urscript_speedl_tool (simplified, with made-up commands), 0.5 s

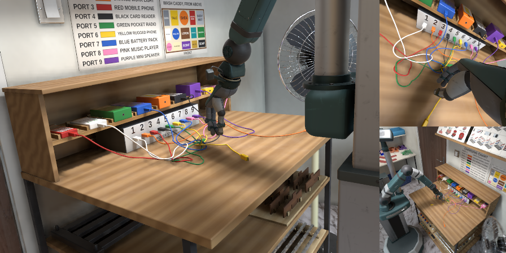R 60 265 954, 0 96 -28, -43 25 87, 15, tips 15 32 125, 24 62 125, 7 62 125. Base. Camera 1117, -2 25 97, 100 8 0

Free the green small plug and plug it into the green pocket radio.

speedl(in_tool([-0.027, 0.041, -0.010, 0.28, 0.48, 1.03]), a=5)
rq_move(218)
set_thumb([0.000, 0.000, 0.000])
set_index([0.000, 0.000, 0.000])
set_middle([0.000, 0.000, 0.000])
set_base([0.000, 0.000, 0.000])
